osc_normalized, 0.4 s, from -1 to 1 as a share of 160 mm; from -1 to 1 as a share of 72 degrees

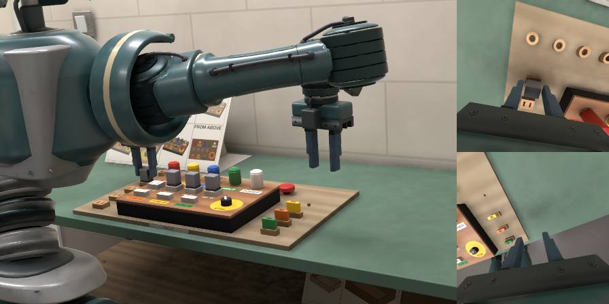R 385 -348 163, -1 0 -100, -17 -99 0, 39. L 523 240 50, 0 0 -100, 0 -100 0, 38. Base. Camera -731 -902 530, 79 55 -26, 55 -83 -9

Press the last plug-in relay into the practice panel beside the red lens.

[0.000, 0.000, 0.000, 0.000, 0.000, 0.000, 0.30, -0.003, 0.004, -0.002, 0.000, 0.000, 0.000, 0.44, 0.000, 0.000, 0.000]
